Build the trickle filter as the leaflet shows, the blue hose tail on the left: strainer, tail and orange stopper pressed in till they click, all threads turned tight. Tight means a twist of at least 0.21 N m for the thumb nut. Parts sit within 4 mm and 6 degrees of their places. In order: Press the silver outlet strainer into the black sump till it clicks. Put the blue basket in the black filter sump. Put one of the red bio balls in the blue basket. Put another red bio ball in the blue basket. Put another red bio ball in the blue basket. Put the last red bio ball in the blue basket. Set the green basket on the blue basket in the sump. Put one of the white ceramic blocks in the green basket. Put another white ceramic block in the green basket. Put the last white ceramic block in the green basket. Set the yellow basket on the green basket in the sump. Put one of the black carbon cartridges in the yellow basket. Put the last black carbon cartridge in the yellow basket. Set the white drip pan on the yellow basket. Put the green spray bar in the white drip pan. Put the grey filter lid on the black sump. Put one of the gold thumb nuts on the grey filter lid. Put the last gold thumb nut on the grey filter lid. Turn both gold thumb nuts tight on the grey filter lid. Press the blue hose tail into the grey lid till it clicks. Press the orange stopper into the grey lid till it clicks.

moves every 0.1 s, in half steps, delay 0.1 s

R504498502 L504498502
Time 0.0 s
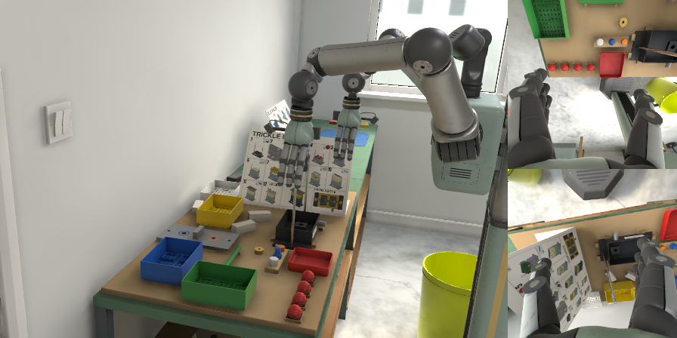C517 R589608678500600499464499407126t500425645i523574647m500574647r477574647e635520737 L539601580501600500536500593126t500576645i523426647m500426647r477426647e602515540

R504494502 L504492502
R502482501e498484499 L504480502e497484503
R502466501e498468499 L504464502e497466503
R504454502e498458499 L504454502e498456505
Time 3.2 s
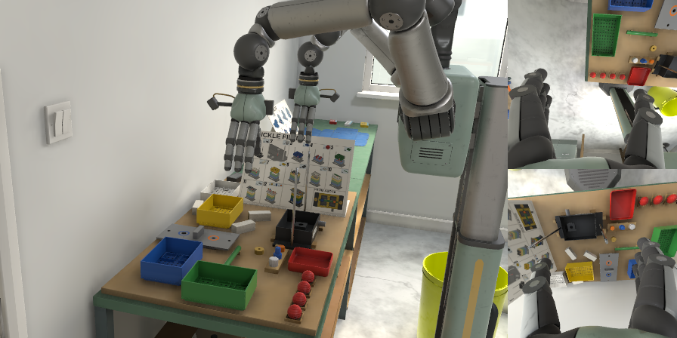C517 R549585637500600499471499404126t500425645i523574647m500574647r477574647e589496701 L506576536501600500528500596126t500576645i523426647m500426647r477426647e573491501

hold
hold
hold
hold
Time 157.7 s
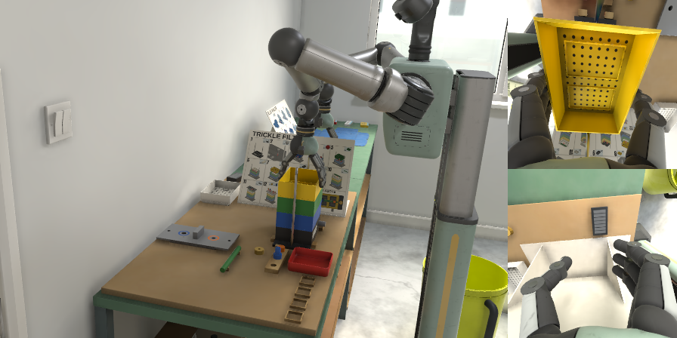C517 R579631760500600499596499471063t500459645i523540647m500539647r477539647e642536789 L551628654500600500404500528121t500570646i523431648m500431648r477431648e529520594

R526602505e507560505 L498466495t500502500m500501500r500499500
R524596504e503548503 L489444480t500503500i500499500m500499500
R523590503502500501500 L475430463i500498499m500498499r500500499
R519570502 L460428447r500499499
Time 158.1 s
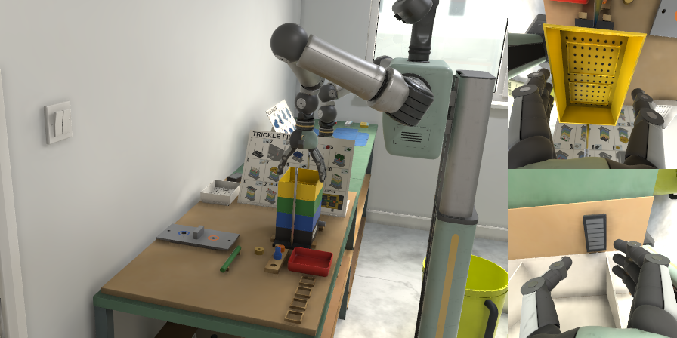C517 R584656762501600499596499471063t500459645i523540647m500539647r477539647e642550790 L549619652500600500404500528126t500574646i523429648m500429648r477428648e532513585

R511544500 L450436435m500499499
R506520501 L442448427t500500499
L438458423
Re513520499 L436472422e525498423
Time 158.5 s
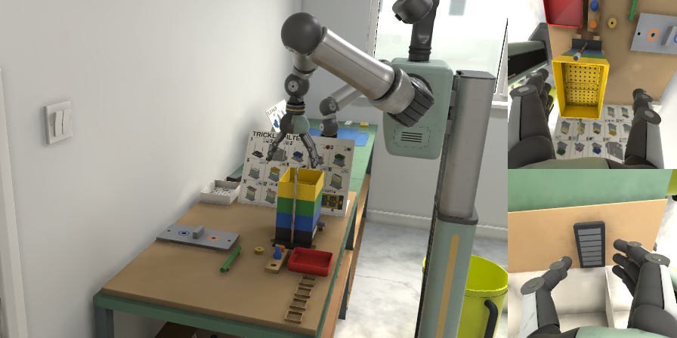C517 R586665763501600500596499471063t500459645i523540647m500539647r477539647e642552790 L537606638500600500404500528126t500574646i523428647m500428647r477428647e537510565

L432482420e523502432
L427488418e523510438
L427492418e520516445
L428494416e519516452
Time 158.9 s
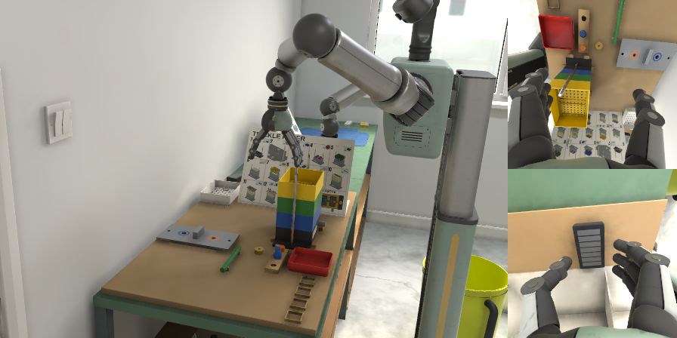C517 R587665763500600500596500471063t500459645i523540647m500539647r477539647e644555790 L524602623501600500404501528126t500574645i523428647m500428647r477428647e541511554

L430494419e517512462
L430494419e514512469
L430492419e510510476
L430494419e507508484
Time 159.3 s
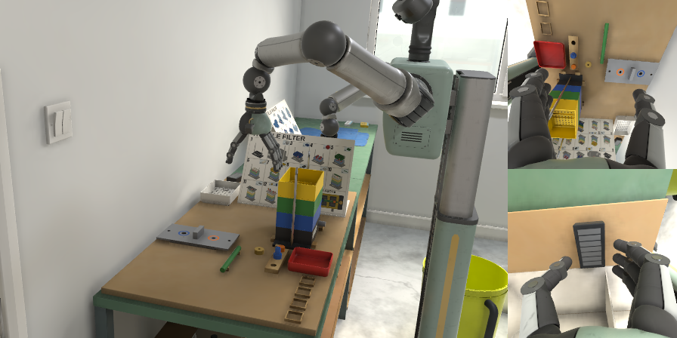C517 R586665762500600500596500471063t500459645i523540647m500539647r477539647e644555790 L508601606501600501404501528126t500574645i523428647m500428647r477428647e545514544

L434494426
L452494444498500504500
L470496463
L487498484
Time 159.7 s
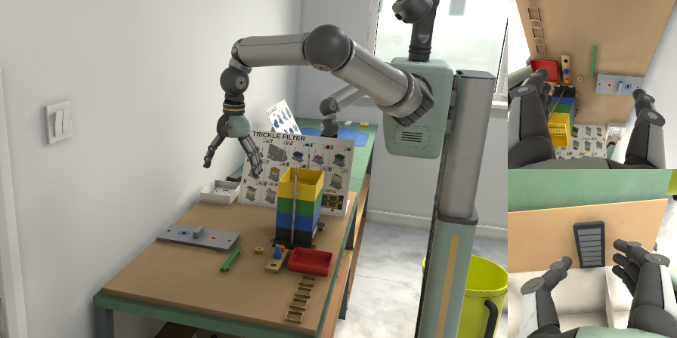C517 R586665762500600500596499471063t500459645i523540647m500539647r477539647e644555790 L494600591501600501404500528126t500575645i523428647m500428647r477428647e547516541

hold
L502498501
hold
hold
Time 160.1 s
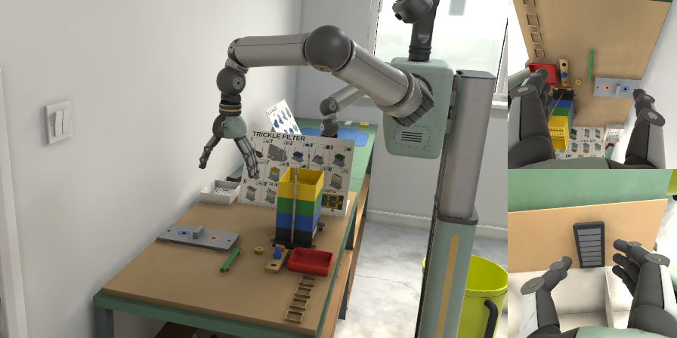C517 R586665762500600500596500471063t500459645i523540647m500539647r477539647e644555790 L492600589500600500404500528126t500575645i523428647m500428647r477428647e547516540

hold
R499512506502500501500
R499526513
R500534509502500501500
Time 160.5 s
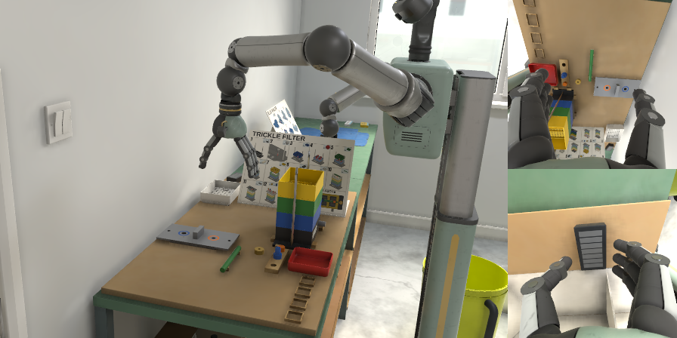C517 R586668764500600501596500471063t500459645i523540647m500539647r477539647e643556790 L492600589500600500404500528126t500575645i523428647m500428647r477428647e547516540

R501532503
R503520499
hold
L503498497
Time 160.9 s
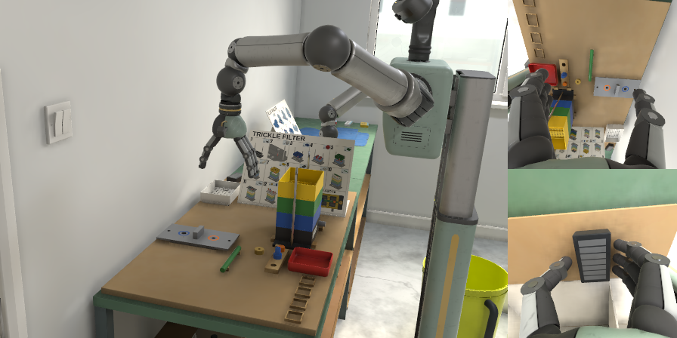C517 R586673764500600501596500471063t500459645i523540647m500539647r477539647e641557790 L492600589500600500404500528126t500575645i523428647m500428647r477428647e547516540

hold
Rt500502500i500498500m500498500r500498500
Rt500505500i500495500m500495500r500495500
Rt500509500i500491500m500491500r500491500
Rt500505500i500495500m500495500r500495500
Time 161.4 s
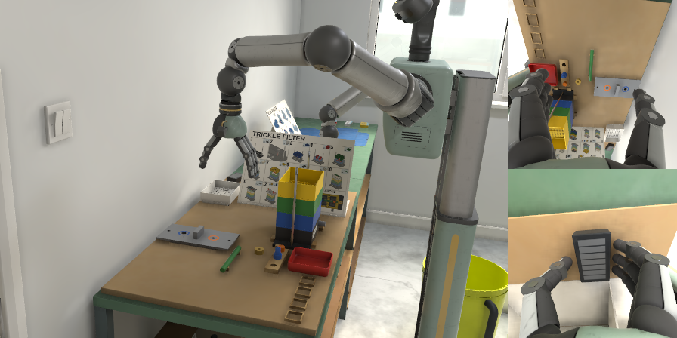C517 R586673764500600501596500471061t500460645i523538647m500538647r477538647e641557790 L492600589500600500404500528126t500575645i523428647m500428647r477428647e547516540

Rt500505500i500495500m500495500r500495500
Rt500502500i500499500m500499500r500499500
Rt500511498i500494499m500494499r500494499
Rt500524493i500487497m500487497r500487497
R500496500t500535486i500481495m500481495r500481495
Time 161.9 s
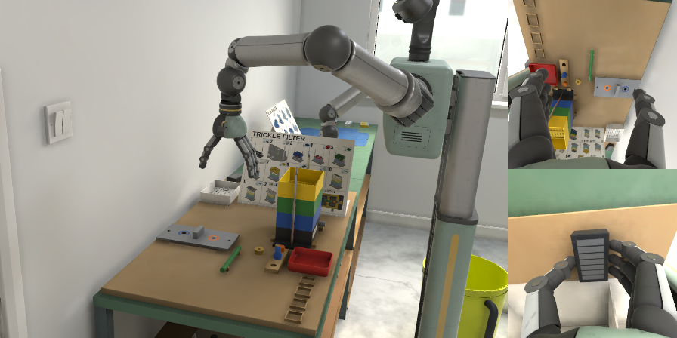C517 R586673764500600501596500471047t500467645i523532647m500531647r477531647e641557790 L492600589500600500404500528126t500575645i523428647m500428647r477428647e547516540

R500486500t500530489i500483496m500483496r500483496
R500470500t500527490
R493444501t500524493i500485497m500485497r500485497
R482422505t500521493i500487497m500486497r500486497
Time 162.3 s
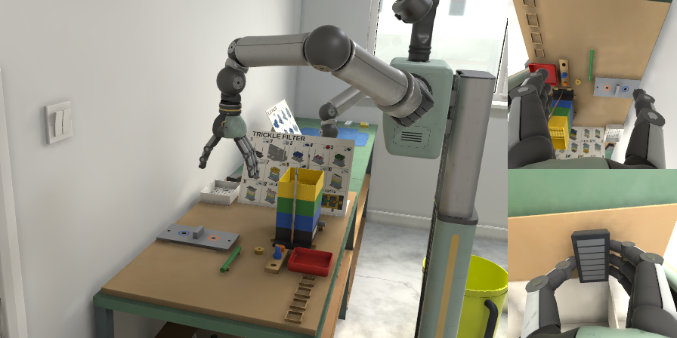C517 R586670764500600501596500471044t500469644i523531646m500531646r477531646e642556790 L492600589500600500404500528126t500575645i523428647m500428647r477428647e547516540

R473414508t500520494m500487497r500487497
R465410511500500500500t500519495i500488498m500488498r500488498
R459410513t500519495i500489498e483472499
R459412513t500518495r500489498e473468497
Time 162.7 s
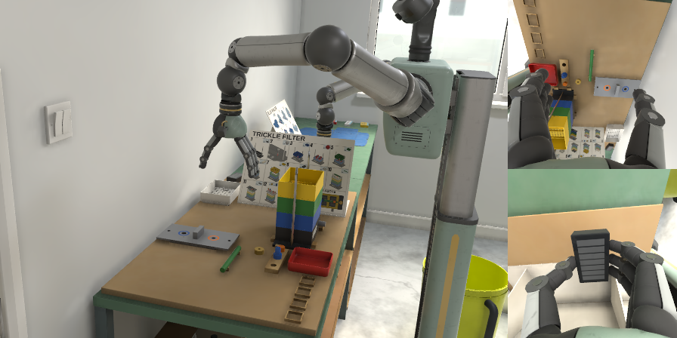C517 R580652766499600501596501471044t500469644i523531646m500531646r477530647e644552790 L492600589500600500404500528126t500575645i523428647m500428647r477428647e547516540

R462414512m500489498e472470499
R465418511e469464495
R473440506t500517496i500490498r500490498e473462497
R483462504e480468496
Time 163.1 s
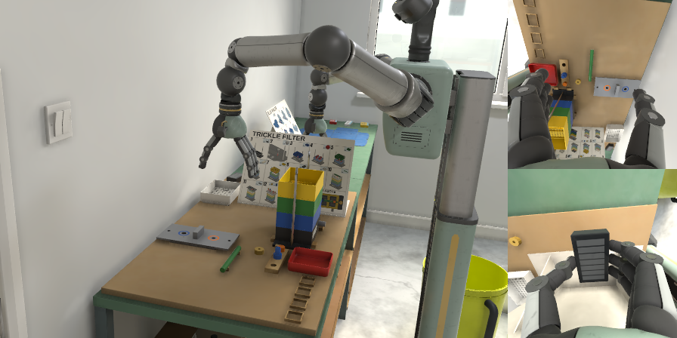C517 R571632769499600501596501471045t500468645i523531646m500530647r477530647e639543789 L492600589500600500404500528126t500575645i523428647m500428647r477428647e547516540

R495482502m500490498
R500492500t500517496
hold
hold
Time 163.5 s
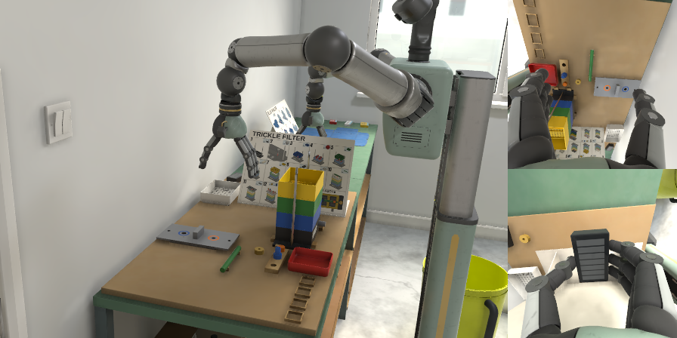C517 R569628769499600501596501471045t500468645i523531646m500530647r477530647e638541789 L492600589500600500404500528126t500575645i523428647m500428647r477428647e547516540

hold
hold
R503500499
hold
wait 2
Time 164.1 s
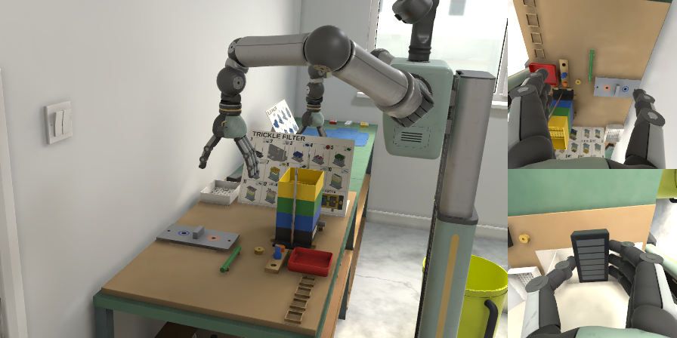C517 R569629769500600501596501471045t500468645i523531646m500530647r477530647e638541789 L492600589500600500404500528126t500575645i523428647m500428647r477428647e547516540

B503498500
B513492500
B526483499
B537477499
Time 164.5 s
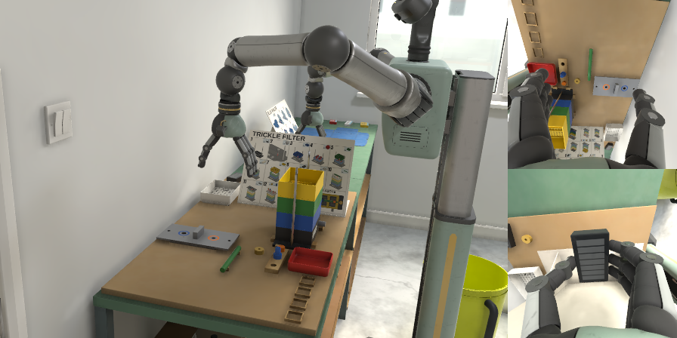C517 R566628773499600501596501471045t500468645i523531646m500530647r477530647e633541794 L489600592499600501404499528126t500575645i523428647m500428647r477428647e543516545

B540475499
B534479499
B524485499
B510494499
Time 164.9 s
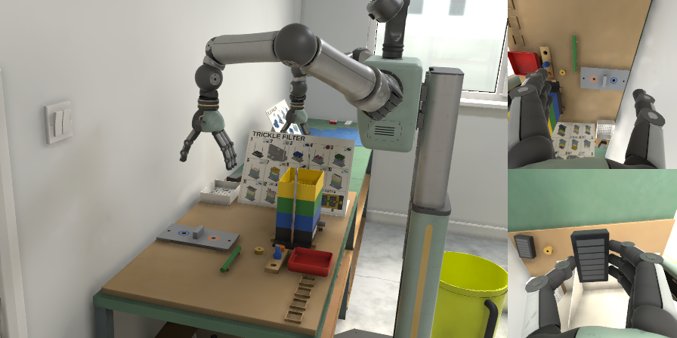C517 R553630788500600500596500471045t500468645i523531646m500530647r477530647e624541805 L476601608500600499404501529126t500575645i523428647m500428647r477428647e533516557

hold
hold
hold
hold
